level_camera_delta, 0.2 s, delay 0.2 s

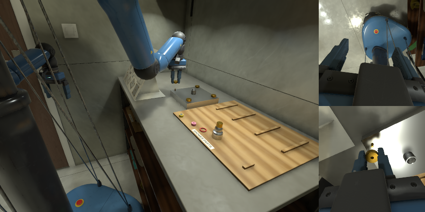R 98 281 869, 0 100 0, 99 0 11, 26. L -527 331 752, 0 100 0, 100 0 -9, 94. Base. Camera 377, 1 46 89, 100 -1 0

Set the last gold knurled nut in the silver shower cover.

R501508499500500500474 L500500500 B500500500
